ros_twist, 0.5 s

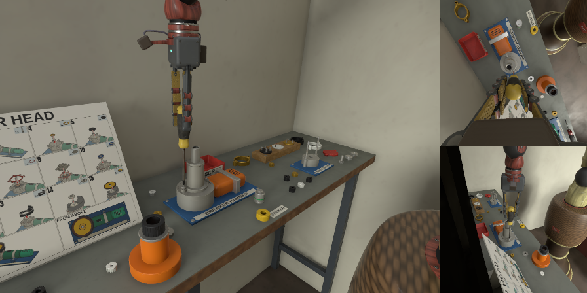R 604 -78 239, 0 0 -100, -79 61 0, 31. Camera 212 401 411, 49 -80 -36, -85 -53 3

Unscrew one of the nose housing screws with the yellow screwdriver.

twist: {linear: {x: 0.004, y: -0.002, z: -0.018}, angular: {x: 0.00, y: 0.00, z: 0.79}}
gripper: {position: 0.022}
